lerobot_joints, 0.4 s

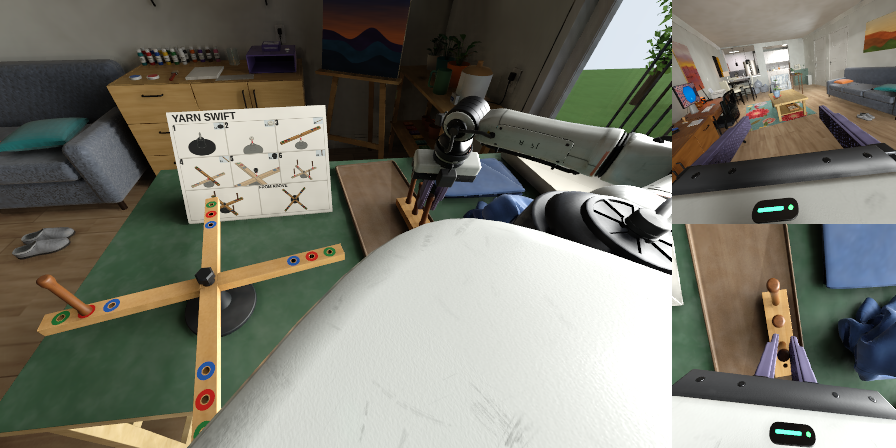R joints 99 122 -103 112 -108 78 53, 229 -641 95, 13 -23 -97, -88 -48 0, 20. L joints -43 19 134 102 -67 89 -39, 2 657 388, 90 42 -7, 42 -91 0, 128. Torso joints 344. Base. Head -55 44. Camera 117 -67 537, 41 -59 -69, -82 -57 0
{"right_j1.pos": 99.1, "right_j2.pos": 122.3, "right_j3.pos": -102.5, "right_j4.pos": 112.1, "right_j5.pos": -108.2, "right_j6.pos": 78.0, "right_j7.pos": 53.3, "right_grip.pos": 16, "left_j1.pos": -42.7, "left_j2.pos": 19.5, "left_j3.pos": 133.6, "left_j4.pos": 101.7, "left_j5.pos": -66.9, "left_j6.pos": 89.3, "left_j7.pos": -39.4, "left_grip.pos": 100, "t1.pos": 344.2, "forward.pos": 0.0, "left.pos": 0.0, "turn_left.pos": 0.0, "pan.pos": -55.0, "tilt.pos": 44.0}

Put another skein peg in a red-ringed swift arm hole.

{"right_j1.pos": 99.0, "right_j2.pos": 122.3, "right_j3.pos": -101.5, "right_j4.pos": 112.3, "right_j5.pos": -107.8, "right_j6.pos": 78.8, "right_j7.pos": 53.2, "right_grip.pos": 12, "left_j1.pos": -42.7, "left_j2.pos": 19.5, "left_j3.pos": 133.6, "left_j4.pos": 101.7, "left_j5.pos": -66.9, "left_j6.pos": 89.3, "left_j7.pos": -39.4, "left_grip.pos": 100, "t1.pos": 344.2, "forward.pos": 0.0, "left.pos": 0.0, "turn_left.pos": 0.0, "pan.pos": -54.9, "tilt.pos": 44.0}
